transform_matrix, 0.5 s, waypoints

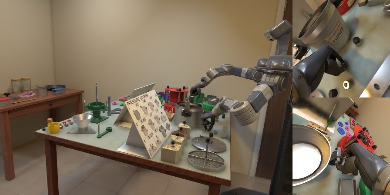R 526 -125 168, -1 0 -100, 95 -30 -1, 11, tips 15 28 125, 15 65 125, 6 43 74, -10 40 66, -21 39 60. L 397 82 16, 0 0 -100, -89 45 0, 3, tips 15 -32 124, 17 -57 126, 6 -44 66, -10 -41 59, -21 -41 53. Base. Camera 327 1441 493, 35 -91 -21, -93 -37 4
right matrix: 0.297 0.955 -0.008 0.526 0.955 -0.297 -0.004 -0.125 -0.006 -0.006 -1.000 0.168; gripper: 0.011; thumb: 0.015 0.028 0.125; index: 0.015 0.065 0.125; middle: 0.006 0.043 0.074; ring: -0.010 0.040 0.066; little: -0.021 0.039 0.060
left matrix: -0.450 -0.893 0.000 0.397 -0.893 0.450 0.001 0.082 -0.001 0.000 -1.000 0.016; gripper: 0.003; thumb: 0.015 -0.032 0.124; index: 0.017 -0.057 0.126; middle: 0.006 -0.044 0.066; ring: -0.010 -0.041 0.059; little: -0.021 -0.041 0.053
base: 0.000 0.000 0.000

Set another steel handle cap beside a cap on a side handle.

right matrix: 0.193 0.981 -0.004 0.515 0.981 -0.193 0.003 -0.139 0.002 -0.005 -1.000 0.211; middle: 0.007 0.043 0.073; ring: -0.010 0.041 0.066; little: -0.021 0.039 0.059
left matrix: -0.277 -0.961 0.001 0.398 -0.961 0.277 0.001 0.082 -0.002 -0.001 -1.000 0.104; gripper: 0.000; thumb: 0.016 -0.038 0.123; index: 0.017 -0.052 0.124; ring: -0.010 -0.042 0.059; little: -0.021 -0.040 0.054
